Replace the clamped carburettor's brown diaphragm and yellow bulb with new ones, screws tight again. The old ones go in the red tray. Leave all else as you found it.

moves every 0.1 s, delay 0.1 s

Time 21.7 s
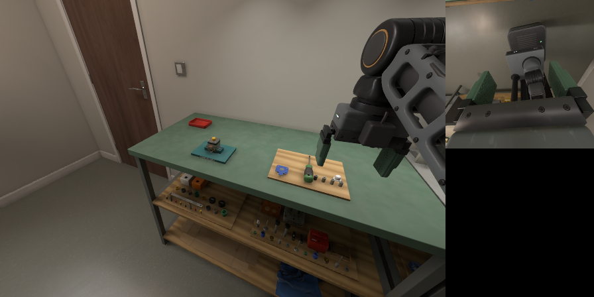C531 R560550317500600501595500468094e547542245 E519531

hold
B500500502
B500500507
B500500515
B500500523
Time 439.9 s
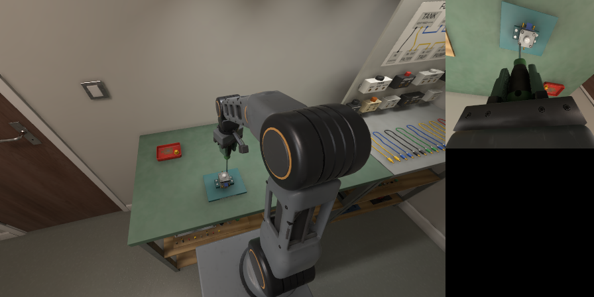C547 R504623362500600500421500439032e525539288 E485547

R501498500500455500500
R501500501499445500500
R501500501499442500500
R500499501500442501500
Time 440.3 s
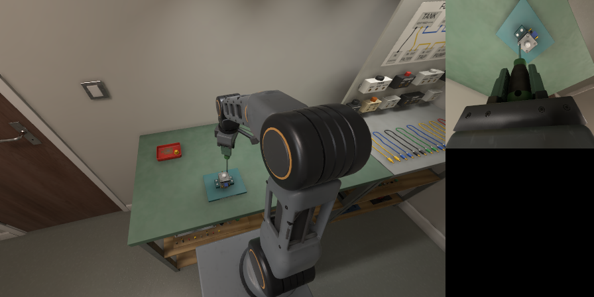C547 R504622363500600500476500403032e525539288 E485547

R500499501500442501500
R500500501500442500500
R499500501500442500500
R499500501500443500500
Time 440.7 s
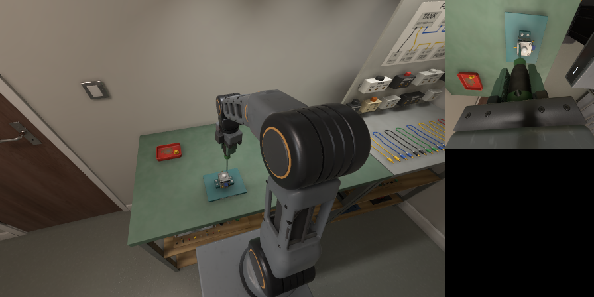C547 R504622363500600500558500419032e525539288 E485547

R499500501500443500500
R499500500500442500500
R499500500499442500500
R499500500499442500500
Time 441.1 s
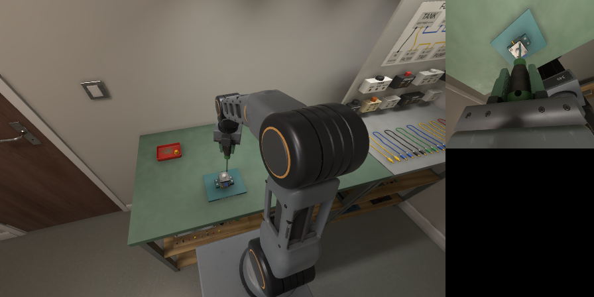C547 R504622363500600500600500491032e525539288 E485547

R499500500500442501500
R499500499500442501500
R500500499500442500500
R499500499500442500500
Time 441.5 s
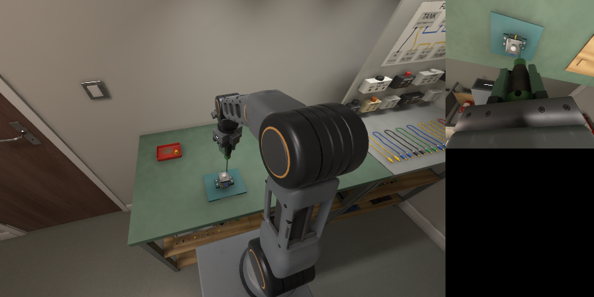C547 R503622363500600500571500570032e525539289 E485547

R499499499500442500500
R500499499500443500500
R500500499500443500500
R500500499500442500500
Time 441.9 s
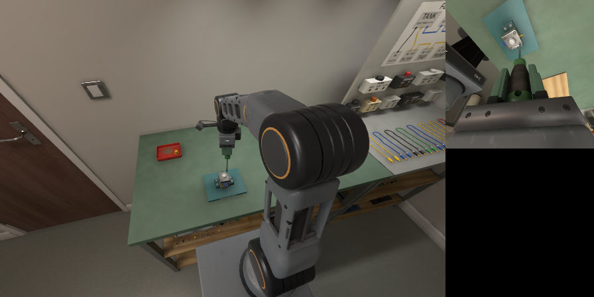C547 R503622363500600500493500600032e525539288 E485547

R501500499500442500500
R501499499500442501500
R501499500500442501500
R501500500500442500500
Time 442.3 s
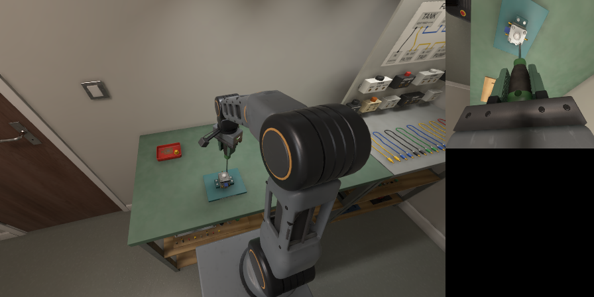C547 R503622362500600500419500559032e525539288 E485547

R501500500500446500500
R501502499500466500500
R501504500500488500500
R500504500
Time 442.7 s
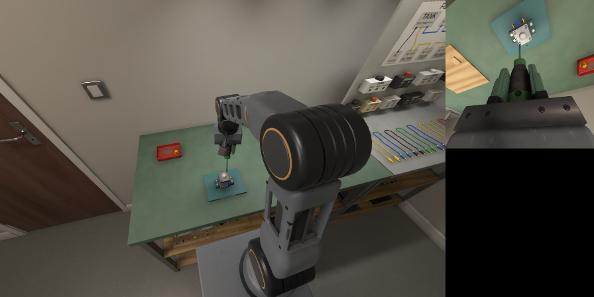C547 R504622362500600501400500501032e525539288 E485547

hold
hold
R500504500499517500500
R499504500500534500500
R499504500500541500500
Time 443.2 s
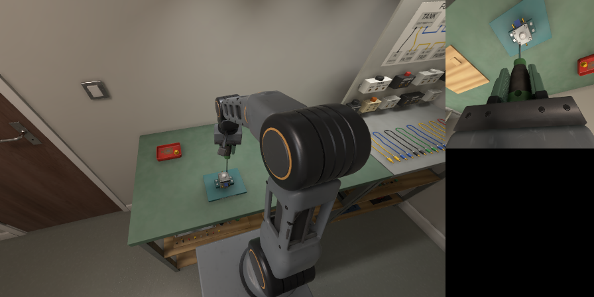C547 R504623363500600500400500510032e525539288 E485547

R499504500499541500500
R499504501499541500500
R499504500499542500500
R499504500500542500500
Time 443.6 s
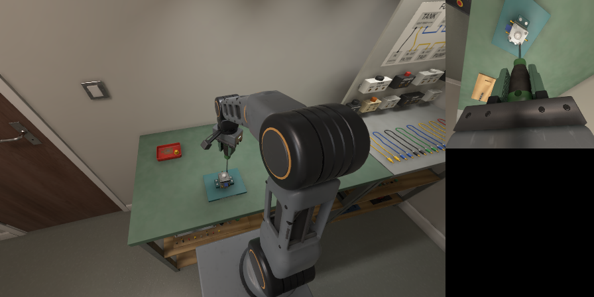C547 R503622363500600500423500564032e525539288 E485547

R500504500500541500500
R500503501499541500500
R500504501499540500500
R500504500500532500500
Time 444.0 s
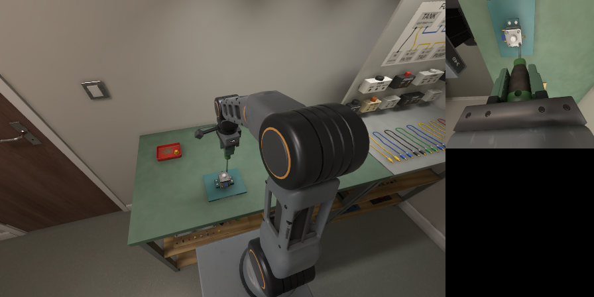C547 R503623363500600501472500596032e525539289 E485547

R500504500500522500500
R500500501500496500500
hold
hold
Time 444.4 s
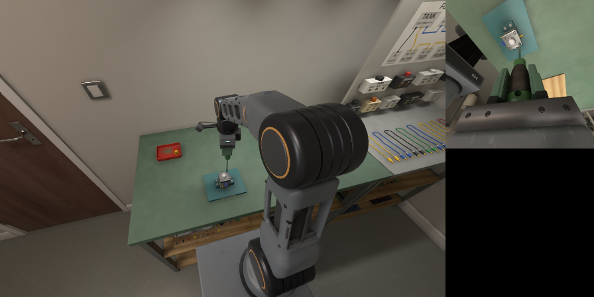C547 R503623363500600501495499600032e525539289 E485547

hold
R500500500500500500500
hold
R500498500
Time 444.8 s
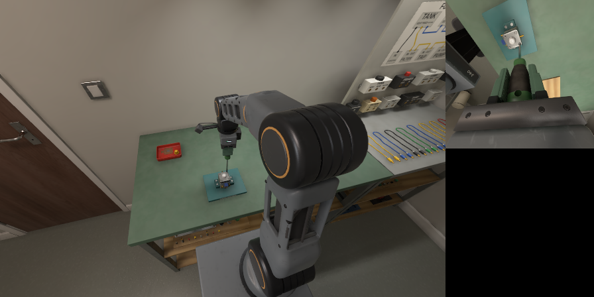C547 R503623363500600500492500600032e525539289 E485547

R500495500
R500491500500493500500
R500488499500479500500
R499489497500469500500
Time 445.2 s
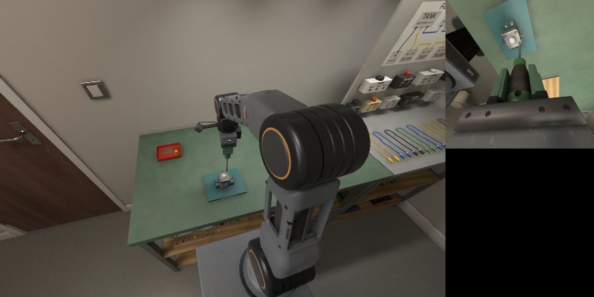C547 R503621363500600500488500599032e525539288 E485547

R496494492500466500500
R493499486499465500500
R490500480499465500500
R489500478500465500500
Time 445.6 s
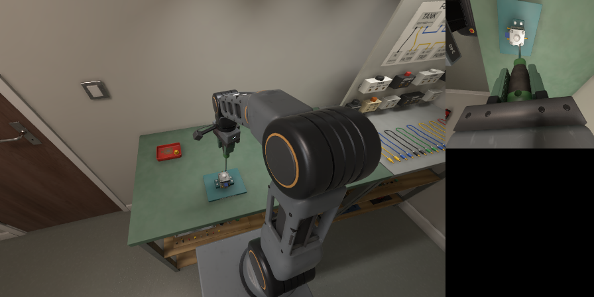C547 R502618360500600500442500582032e525538284 E485547

R490499481500465500500
R494501488499465500500
R498504495499465501500
R500507499500465501500
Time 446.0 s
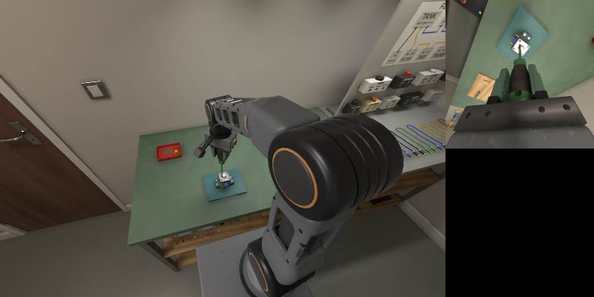C547 R497618352501600500409501541032e526537279 E485547

R501506500500465500500
R501505500500472500500
R500504500500486500500
R500505500500496500500
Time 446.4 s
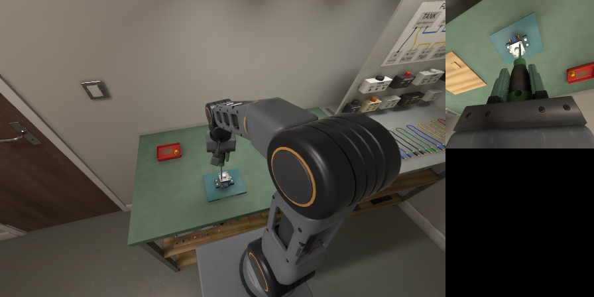C547 R498621352500600500400500494032e526537280 E485547

R500506500
R500505500
hold
hold
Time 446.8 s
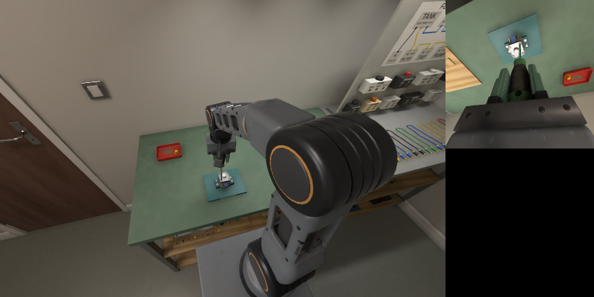C547 R497622352500600500401500490032e526537281 E485547

R500504500500524500500
R500504500500549500500
R499504500500558500500
R499503501499559500500
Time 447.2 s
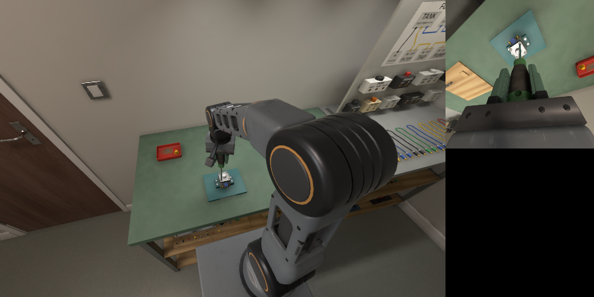C547 R497623352500600501403500524032e526537281 E485547

R499503501499559500500
R500503501500559500500
R500503501500560500500
R500503501500560500500
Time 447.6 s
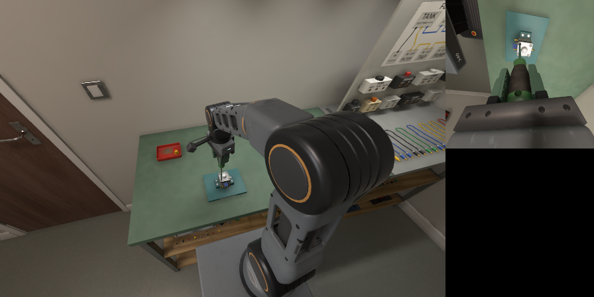C547 R497623352500600500455500589032e526537281 E485547

R500503501500560500500
R500503501500560500500
R501503501500559500500
R501503501500559500500
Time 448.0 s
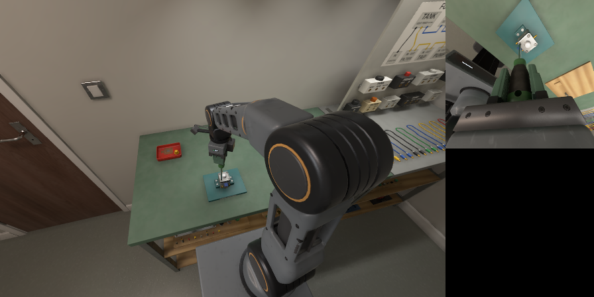C547 R497623353500600501540499592032e526537281 E485547

R501503501500560500500
R501503501500558500500
R501503500500544500500
R501503500500529500500
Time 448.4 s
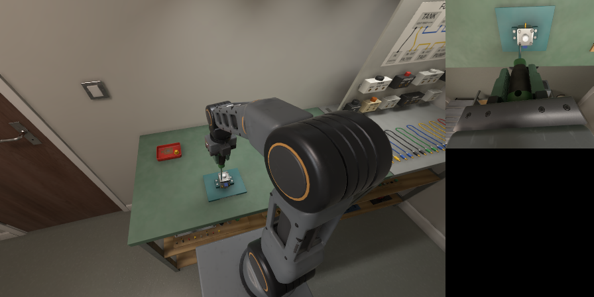C547 R497623353500600500595500530032e526537282 E485547

R501503500500523500500
R501503500500522500500
R500503500500521499500
R500503500500520499500
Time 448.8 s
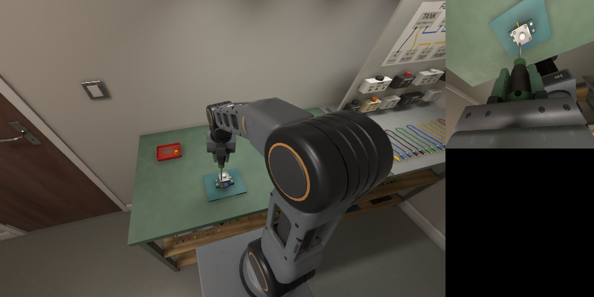C547 R498623353500600500600500494032e526537281 E485547

R501503500500518500500
R501503500500517500500
R501503500500516500500
R500503500500515499500
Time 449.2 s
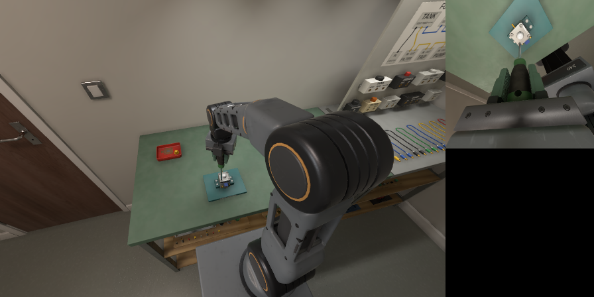C547 R498623353500600500595500469032e526537281 E485547

R500503500500515499500
R501503500500516500500
R501503500500516500500
R501503500500515500500
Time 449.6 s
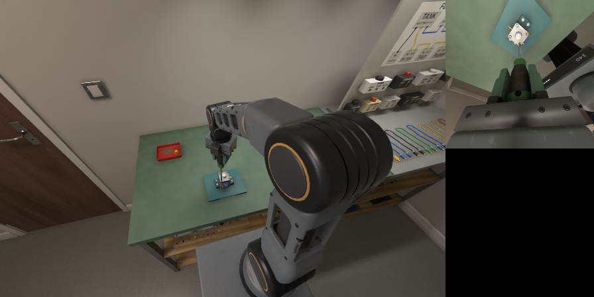C547 R498623353500600500587500450032e526537281 E485547

R500503500500515499500
R500503500500516499500
R501503500500516500500
R501503500500517500500
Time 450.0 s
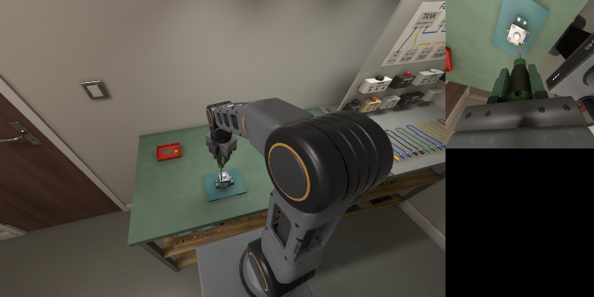C547 R498623353500600500575500434032e526537281 E485547

R501503499500527499500
R500503499500537499500
R501503499500542499500
R501503499500542500500
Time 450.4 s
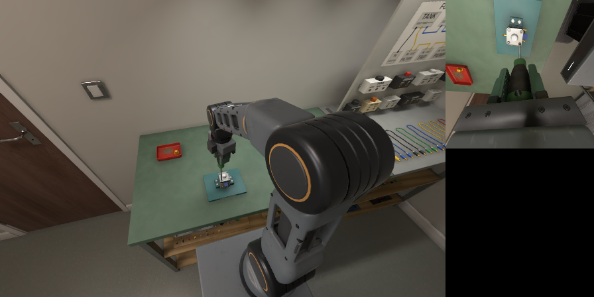C547 R498623353500600500546500411032e526537281 E485547

R501503499500533500500
R500503500500522499500
R500503500500517499500
R500503500500516500500
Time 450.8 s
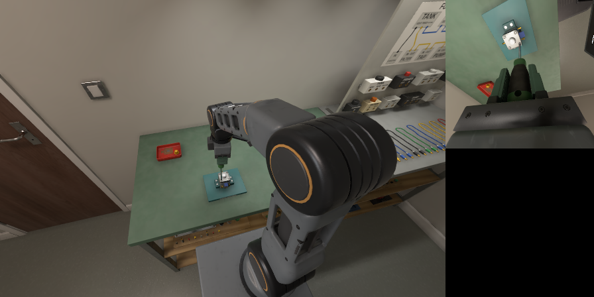C547 R498623352500600500503501400032e526537281 E485547

R500500500500496500500
R500500501500490500500
hold
R500500500
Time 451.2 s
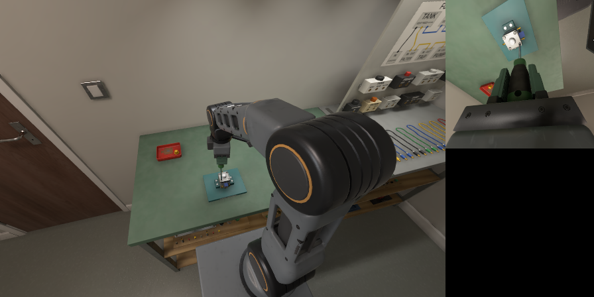C547 R498623352500600500502500400032e526537281 E485547

hold
R500498500
R500495500
R500491501500489500500
R500488501500467500500
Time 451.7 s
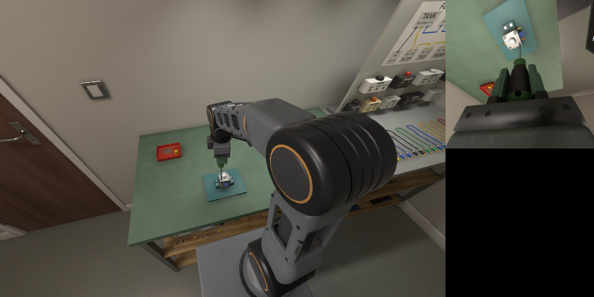C547 R498622352500600500502500400032e526537280 E485547

R500489501500450500500
R500494501500444500500
R501499502500443500500
R503501502499443500500
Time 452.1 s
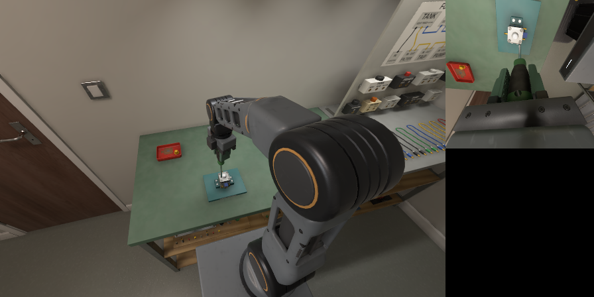C547 R498618353500600501562501421032e527537279 E485547

R504500502499444500500
R504500502500444500500
R505500502500443500500
R506500501500443500500
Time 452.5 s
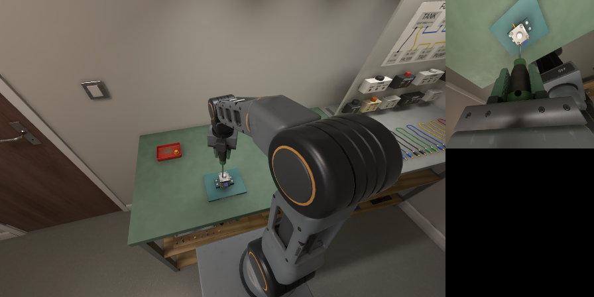C547 R499618353500600500600500494032e526537280 E485547

R506500501500443500500
R506499501500443500500
R506499501500443500500
R507500501500443500500
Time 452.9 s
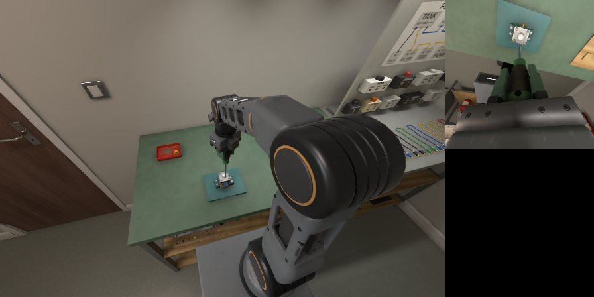C547 R502618354500600500570500571032e527537280 E485547

R506500501500443500500
R505500501500443500500
R504500500500443500500
R503500499500443500500
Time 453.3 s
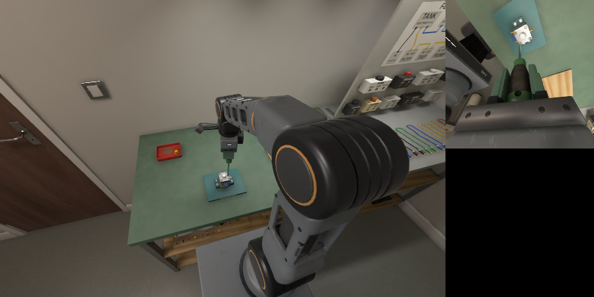C547 R504618354500600500493500600032e527537279 E485547

R502501499500443500500
R502504500500443500500
R501506500500443500500
R501506500500443500500
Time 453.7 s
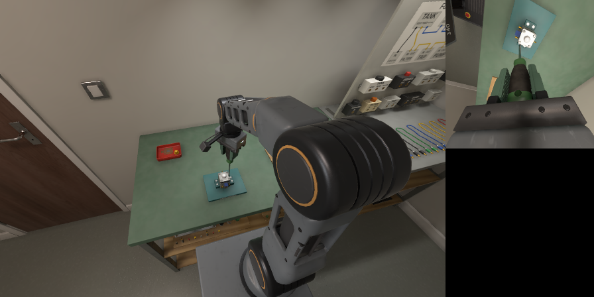C547 R506619354500600500420500560032e527537279 E485547

R501505499500454500500
R501504499500476500500
R500504500
R500506500
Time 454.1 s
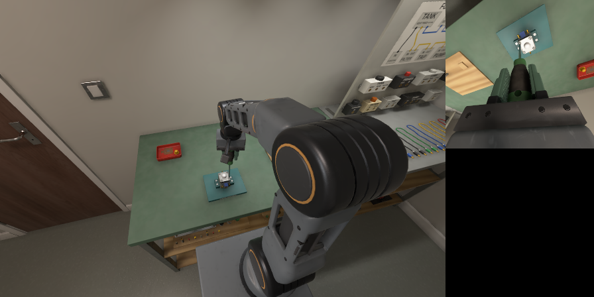C547 R506621354500600500400500501032e527537280 E485547

R500506500500500500500
hold
hold
R499504500500524500500
